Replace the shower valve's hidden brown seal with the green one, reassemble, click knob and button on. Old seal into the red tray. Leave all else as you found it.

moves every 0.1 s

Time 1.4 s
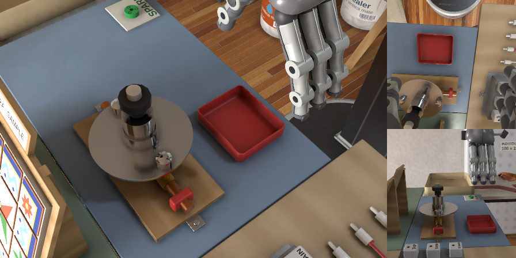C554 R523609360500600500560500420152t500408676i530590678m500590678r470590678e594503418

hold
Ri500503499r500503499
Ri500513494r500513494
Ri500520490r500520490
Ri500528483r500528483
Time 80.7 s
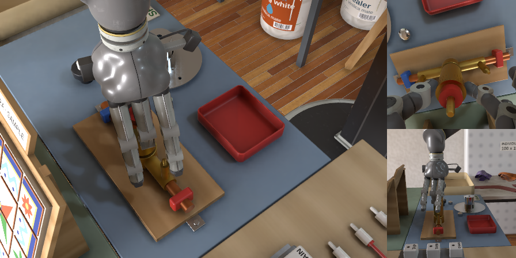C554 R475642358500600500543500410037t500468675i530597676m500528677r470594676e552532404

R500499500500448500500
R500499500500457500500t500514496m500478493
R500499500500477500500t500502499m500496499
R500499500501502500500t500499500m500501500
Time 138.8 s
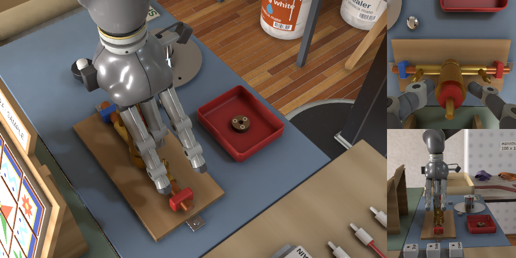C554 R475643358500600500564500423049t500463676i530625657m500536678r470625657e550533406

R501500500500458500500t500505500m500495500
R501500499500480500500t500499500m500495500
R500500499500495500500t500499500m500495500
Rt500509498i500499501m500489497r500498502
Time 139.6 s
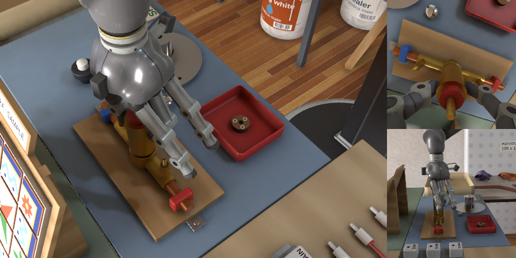C554 R475643358500600500575500434037t500469676i530617663m500529678r470618663e550533407

R500499499500552500500t500524492i500492505m500467487r500492506
R500499499500552500500t500523492i500492505r500492505
R500499499500552501500i500492505m500468487r500492505
R500499499500552501500i500492505m500469488r500492505
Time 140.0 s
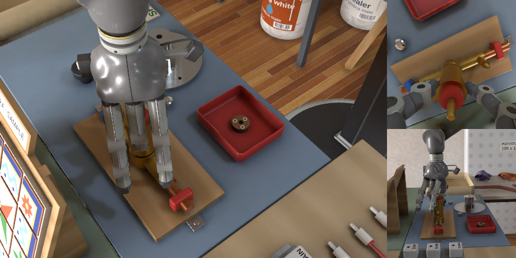C554 R475643358500600500505500400037t500469676i530608669m500529678r470608670e553532402

R500499499500552500500t500522493i500492505r500492505
R499499499500552500500i500492504r500492504e508501483
R499499499500553500500i500493504
R499500500500554500500
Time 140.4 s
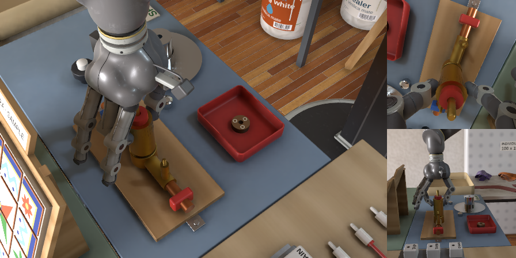C554 R475643358500600500431500428037t500469676i530598675m500529678r470598675e556532396

R499500500500554500500i500496502r500496501
R499499500500554501500
R499500500500554501500t500522493m500470489r500498501
R499500500500555500500
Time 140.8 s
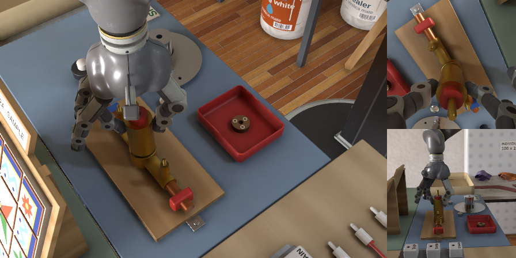C554 R475643358500600500400500504037t500469676i530594677m500529678r470595676e559533389

R499500501500555500500
R500500501500554500500
R500500501500554500500
R500500501500555500500
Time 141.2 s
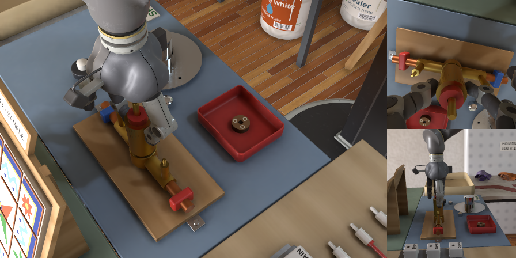C554 R475643358500600500437500577037t500469676i530594677m500529678r470595676e563536383

R500500501501555500500t500520493m500471489
R500500501500554500500
R500500501500555500500
R501500501500556500500t500521493
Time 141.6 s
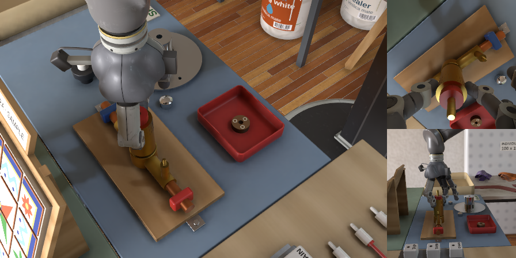C554 R475643358500600500517500599037t500469676i530594677m500529678r470595676e566540375

R501500501500556500500
R501500500500557500500e509517479
R501499500500553500500t500516495m500477492
R501499500501532500500t500506499m500492498
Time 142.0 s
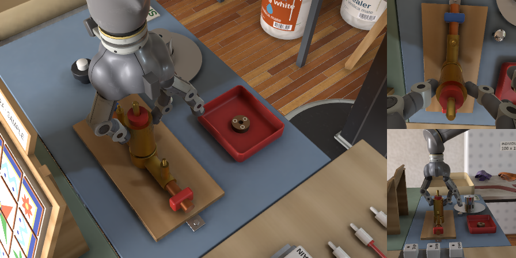C554 R475643358500600500586500552037t500469676i530594677m500529678r470595676e570546367

R501499500500507500500t500499500m500501500
R500499501500478500500t500498500m500502500
R500500501500455500500t500497500m500503500
R500500500500447500500t500496500m500504500
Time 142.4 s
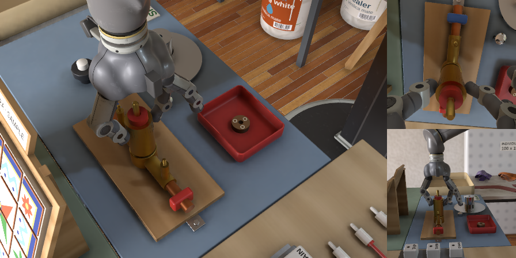C554 R475643358500600500570500572043t500466676i530594677m500532678r470595676e569544369

R500500500500446500500t500494500i500515492m500505500r500514492
R500500500500446500500i500520488r500517491
R500500500500446500500t500497500i500520487r500517490
R500500500500446500500t500499500i500516489r500515490
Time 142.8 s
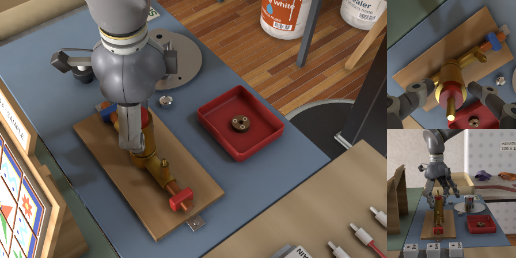C554 R475644358500600500493500600052t500461676i530612667m500536678r470610668e566539377

R499499500500446500500i500510492r500513490
R499499500500446500500i500507494r500510492
R500500500500447499500
R500500500500447499500i500503498
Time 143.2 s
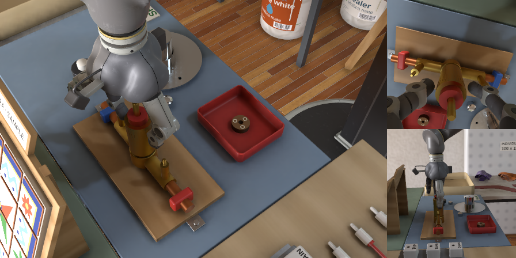C554 R475643358500600500421500561053t500461676i530623658m500537678r470623658e562535384

R500500500500446500500i500502499
R500500500500446500500r500501499
R500499500500447500500t500505500m500496500
R500500500500447500500t500506500m500495500
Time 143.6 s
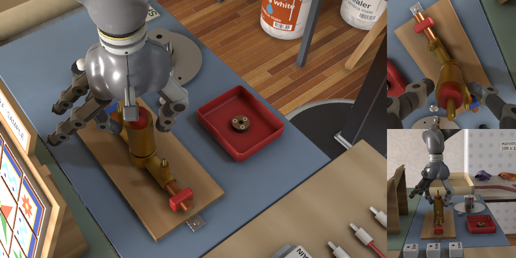C554 R475643358500600500402500482051t500461676i530625657m500536678r470624657e558533391

R501500500500450500500m500495500
R500500500500469500500t500506500m500495500
Rt500506500m500495500
Rt500503499m500496499r500500501
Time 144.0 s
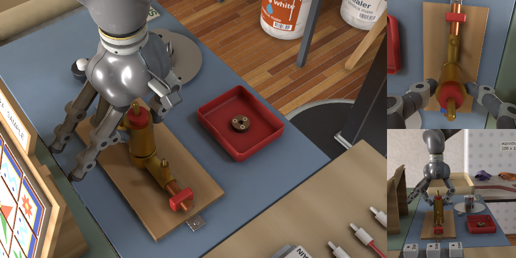C554 R475643358499600500421500438040t500467677i530625657m500530678r470624657e556532395

Rt500512496i500497503m500484495r500495504
R500500500500504500500t500520493i500493506m500471489r500493506
R500500500500523500500t500524491i500491508m500467486r500490508
R500499500500544500500t500526491i500492506m500464485r500493505
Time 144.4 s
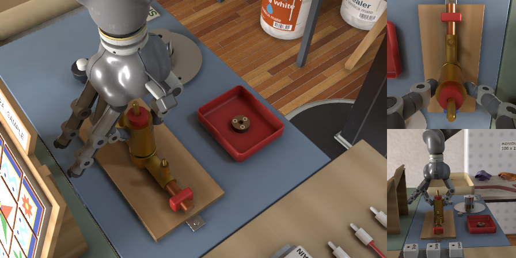C554 R475644358500600500413500452037t500468676i530619662m500528677r470614666e557533394

R500499500500553500500i500492506r500496503
R500499500500554500500i500493505r500499501
R500499500500554500500r500501500
R500499501500554500500e509505483
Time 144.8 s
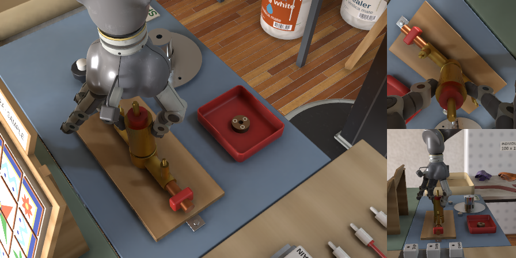C554 R475644358500600500405500532036t500469676i530607671m500528677r470609670e560534387

R500499501500554500500
R500499501500554500500t500524492i500502499m500466486
R500499501500553500500
R500499500500553500500
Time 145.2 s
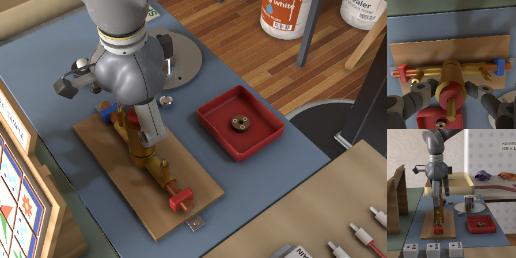C554 R475644358500600500460500592036t500468676i530607671m500528677r470608671e564537380

R500499500500554500500
R501499500500553501500
R501499500500546501500
R500499500500539500500
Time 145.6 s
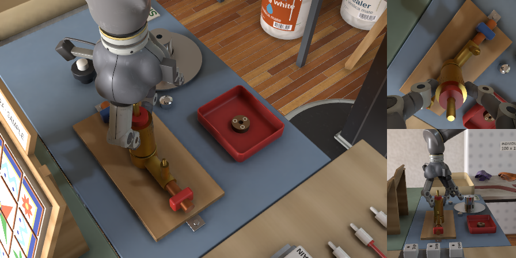C554 R475644358499600500537500593036t500469676i530608670m500528677r470608671e567541373

R500499500500537500500
R501499500500536500500
R501499500500536500500
R500499501500534500500
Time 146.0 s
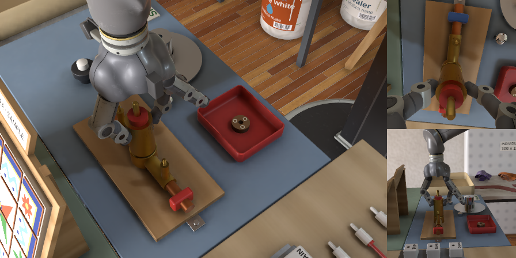C554 R476644357500600500580500560036t500469676i530608670m500528677r470608671e569545368

R499499503500521500500t500523492m500467487r500500499
R498499504500508500500
Rt500522493m500469488
hold
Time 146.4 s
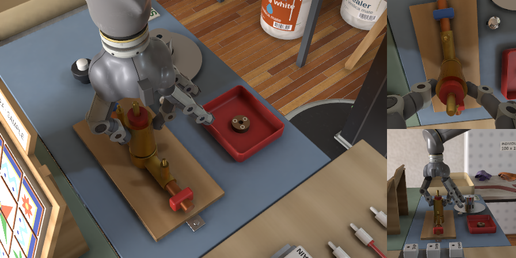C554 R476644356501600500590500544036t500469676i530608670m500528677r470603674e570547366

Rt500516495m500477492r500505497
R498498506t500505499m500492498r500502499
R498497506501496501500t500499500m500501500r500501499
R498498506501476501500t500498500m500502500
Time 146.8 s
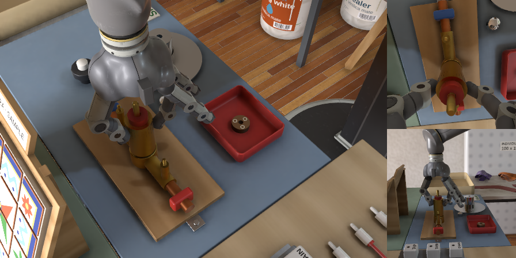C554 R476643357500600500589500546039t500468676i530608670m500530678r470604673e570546367

R498499505500455500500t500497500m500502500
R499500502500445500500t500497500m500503500
R500500500500443500500t500494500i500508494m500506500r500509494
R501500499500444500500i500512491m500505500r500516489
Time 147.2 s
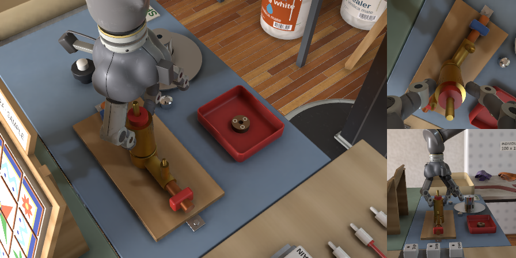C554 R475643358500600500531500595047t500464676i530609669m500534678r470605672e567540374

R500500500500444500500i500512490
R500500500500444500500t500499500i500509493r500512491
R500500500500444499500i500505496r500507494
R499499500500444499500r500505495e492495514
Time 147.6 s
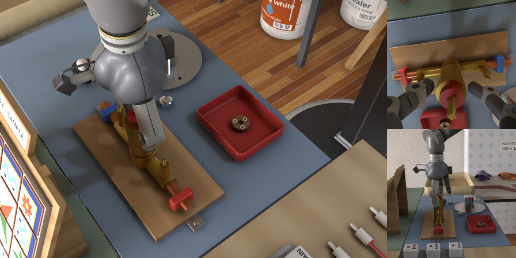C554 R475643358500600501447499585053t500460676i530620661m500537678r470621661e563536382

R499500500500444500500t500505500i500505496m500496500r500504496
R500500499499445500500m500495500
R501499500500449500500t500506500
R500499501500468500500t500506500m500495500
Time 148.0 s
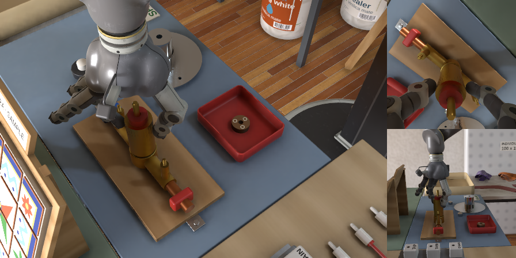C554 R475643358500600500401500517044t500465676i530623658m500533678r470620661e560534388

R500500500t500506500m500495500
R500500500500499500500t500501500m500499500
Rt500511496i500500499m500484495r500503498
Rt500523492i500497503m500467487r500499501
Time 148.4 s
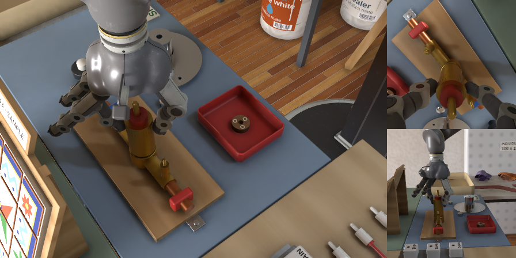C554 R475643358500600500400500507040t500467676i530622659m500530678r470621661e560533389

Rt500530488i500493506m500458480r500495504
Rt500528489i500492506m500460481r500492507
Rt500529489i500492506m500460482r500492506
R499499500500502500500i500493505r500492505
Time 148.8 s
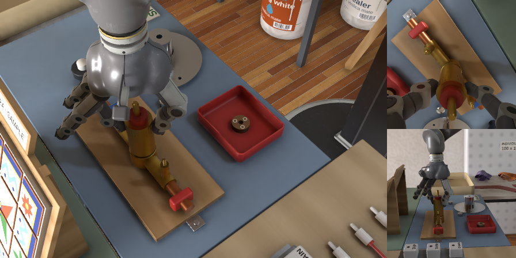C554 R475643358500600500400500507037t500469675i530613667m500529677r470614666e560533389

R499500500500512500500t500528489i500493504r500495504
R499500501500524500500
R499500501500531500500t500528490i500495503r500502499
R500500501500531500500i500493504m500461483
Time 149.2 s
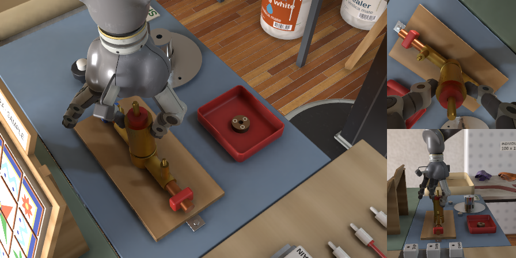C554 R475643358500600500407500536036t500469675i530606671m500528677r470608670e561534387

R499500500500524500500
R500500499500490500500
R498500498t500527490i500497501m500462483
hold
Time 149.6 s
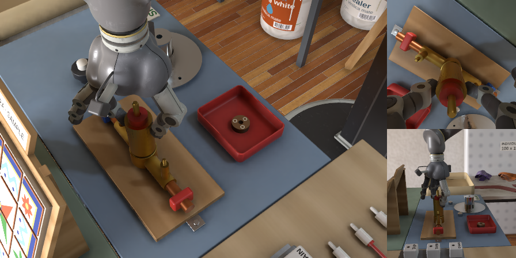C554 R475643359500600500408500538036t500469675i530599675m500528677r470607671e561534387

Ri500497501r500501499
Ri500496502
R500500500500500500500
hold
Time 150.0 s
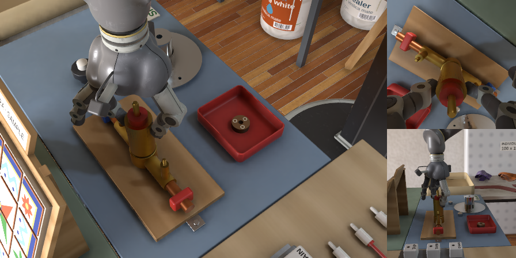C554 R475643359500600501408500539036t500469675i530595676m500528677r470604673e561534387

hold
hold
R500500500500500500500
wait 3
Rt500520493m500471489r500503498
Rt500507498m500489497r500501499
Rt500499500m500501500r500501500
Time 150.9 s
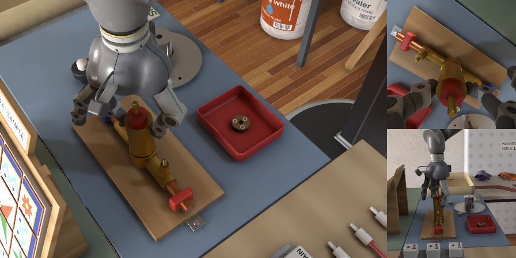C554 R475643359500600501408499539037t500468675i530594677m500529677r470602674e561534387

Rt500498500m500502500
Rt500497500m500503500
Rt500496500m500503500
Rt500494500i500515492m500505500r500511493
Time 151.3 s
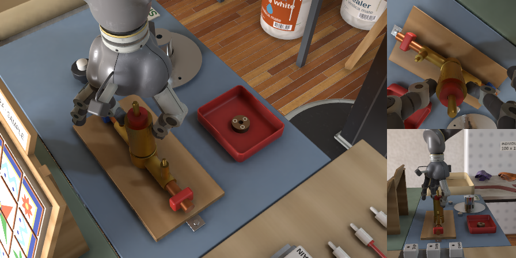C554 R475643359500600501408500539044t500465675i530594677m500532677r470603673e561534387

Rt500496500i500517491r500513491
Ri500517490r500515489
Ri500514490r500510492
Ri500512491r500509493
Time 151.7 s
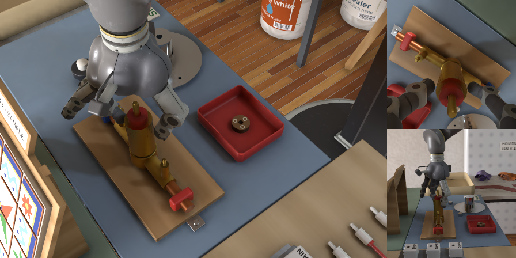C554 R475643359500600501408500539051t500462675i530614666m500536678r470618663e561534387

Ri500510492
Ri500506495r500504496
Ri500503497r500503497
hold
